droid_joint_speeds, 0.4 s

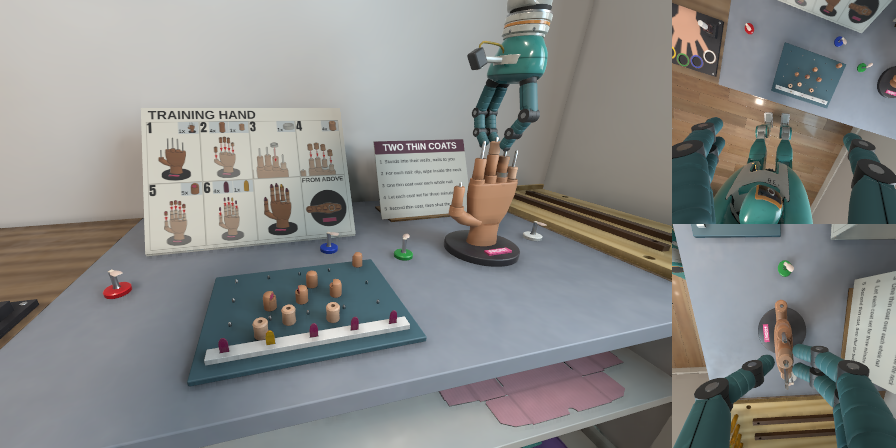R joints 84 87 -68 71 -80 89 -163, 508 -527 216, 4 1 -100, 97 -23 4, 19, tips 0 -19 145, 12 18 147, -12 17 147. L joints 129 28 -69 69 -67 105 -15, 435 -66 406, 0 0 -100, 0 -100 0, 126, tips 0 75 145, 12 -74 147, -12 -74 147. Torso joints 461. Base. Head -28 22. Camera 189 -44 265, 82 -44 -38, -47 -88 0

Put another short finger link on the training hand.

[0.02, 0.00, 0.01, 0.00, 0.00, 0.03, 0.00, 0.83, 0.000, 0.000, 0.000, 0.000, 0.000, 0.000, 0.000, -0.002, 0.000, 0.00, 0.00, 0.00, 0.00, 0.00, 0.00, 0.00, 0.00, 0.000, 0.000, 0.000, 0.000, 0.000, 0.000, 0.000, 0.000, 0.000, 0.000, 0.000, 0.000, 0.000, 0.00, 0.00]
